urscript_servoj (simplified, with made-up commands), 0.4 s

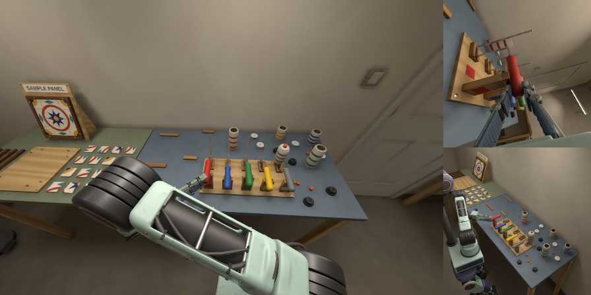R joints -82 61 2 99 -61 101 75, 308 299 135, 78 -63 0, -1 0 100, 27. Torso joints 397. Base. Camera -1 152 675, 68 14 -72, 21 -98 0
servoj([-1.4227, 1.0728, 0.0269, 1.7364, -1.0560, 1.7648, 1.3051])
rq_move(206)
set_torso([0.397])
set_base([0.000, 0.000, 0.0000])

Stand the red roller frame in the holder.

servoj([-1.4206, 1.1023, 0.0280, 1.7203, -1.0545, 1.7532, 1.3115])
rq_move(226)
